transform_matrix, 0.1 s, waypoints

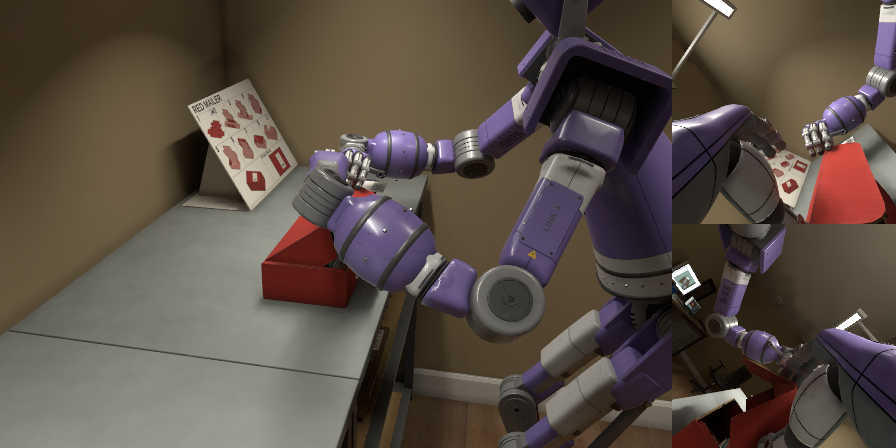R 478 -53 943, 6 84 -55, -37 53 76, 64, tips 15 7 124, 21 87 125, 4 84 125, -12 80 122. L 471 134 1007, 22 -66 -72, -9 72 -69, 81, tips 15 1 124, 21 -95 125, 4 -95 125, -13 -96 122. Base. Camera 217 1180 1385, 21 -90 -37, -97 -23 0
right matrix: -0.926 -0.373 0.060 0.478 -0.157 0.526 0.836 -0.053 -0.344 0.764 -0.546 0.943; gripper: 0.064; thumb: 0.015 0.007 0.124; index: 0.021 0.087 0.125; middle: 0.004 0.084 0.125; ring: -0.012 0.080 0.122
left matrix: -0.972 -0.089 0.215 0.471 -0.213 0.719 -0.662 0.134 -0.096 -0.690 -0.718 1.007; gripper: 0.081; thumb: 0.015 0.001 0.124; index: 0.021 -0.095 0.125; middle: 0.004 -0.095 0.125; ring: -0.013 -0.096 0.122
base: 0.000 0.000 0.000

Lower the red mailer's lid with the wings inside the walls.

right matrix: -0.928 -0.367 0.060 0.478 -0.153 0.522 0.839 -0.053 -0.339 0.770 -0.541 0.942; gripper: 0.062; thumb: 0.014 0.008 0.124; index: 0.021 0.085 0.125; middle: 0.004 0.082 0.125; ring: -0.012 0.079 0.122
left matrix: -0.895 -0.366 0.255 0.468 -0.446 0.720 -0.532 0.119 0.011 -0.590 -0.807 1.005; gripper: 0.087; thumb: 0.015 0.004 0.124; index: 0.021 -0.098 0.125; middle: 0.004 -0.099 0.125; ring: -0.013 -0.099 0.122
